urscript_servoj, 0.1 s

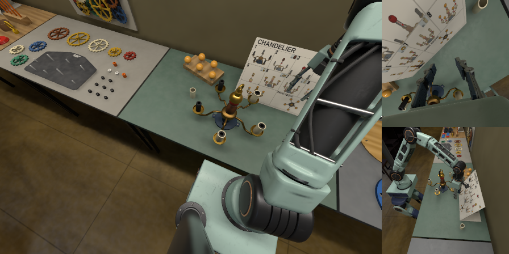R joints -10 36 -30 90 20 60 2, 556 -103 191, 0 1 -100, -47 -88 -1, 60. Torso joints 368. Base. Camera -24 161 683, 40 18 -90, 42 -91 0
servoj([-0.1733, 0.6249, -0.5319, 1.5637, 0.3560, 1.0552, 0.0306])
rq_move(143)
set_torso([0.368])
set_base([0.000, 0.000, 0.0000])

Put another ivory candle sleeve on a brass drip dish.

servoj([-0.0791, 0.6901, -0.5544, 1.4637, 0.3897, 1.1010, 0.0813])
set_base([0.000, 0.000, -0.0001])
